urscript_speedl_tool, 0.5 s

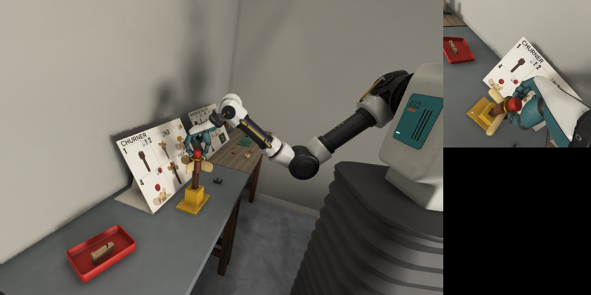R -58 330 717, 0 100 1, -99 0 17, 35, tips 15 22 124, 24 72 125, 6 72 125, -10 41 64, -22 39 59. Base. Camera 563, 4 38 92, 99 -11 0

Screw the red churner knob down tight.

speedl(in_tool([0.000, 0.002, -0.001, -0.01, 0.00, -2.04]), a=5)
rq_move(163)
set_thumb([0.000, 0.000, 0.000])
set_index([0.000, 0.000, 0.000])
set_middle([0.000, 0.000, 0.000])
set_ring([0.000, -0.002, 0.001])
set_little([0.000, 0.000, 0.000])
set_base([0.000, 0.000, 0.000])
